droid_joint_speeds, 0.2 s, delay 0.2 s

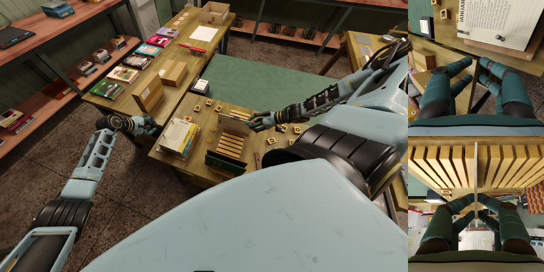R joints -29 108 -42 99 45 35 -66, 346 -451 150, 55 44 -71, -63 78 0, 0, tips 18 -7 130, 19 7 130, -19 8 131, -19 -6 131. L joints 41 10 -43 62 -125 59 160, 596 1 148, 27 -54 -80, -63 53 -57, 11, tips 19 13 131, 19 -14 131, -19 -14 131, -19 14 131. Torso joints 917. Base. Head -30 60. Camera 111 -37 740, 43 -25 -87, -50 -87 0

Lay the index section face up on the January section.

[0.20, -0.05, 0.10, 0.30, 0.29, 0.14, 0.28, 1.00, 0.000, 0.000, 0.000, 0.000, 0.000, 0.000, 0.000, 0.000, 0.000, 0.000, 0.000, 0.000, 0.00, -0.01, -0.01, 0.00, -0.01, 0.00, 0.01, 0.90, 0.000, 0.000, 0.000, 0.000, 0.000, 0.000, 0.000, 0.000, 0.000, 0.000, 0.000, 0.000, -0.001, 0.000, 0.000, 0.00, 0.00, 0.00]
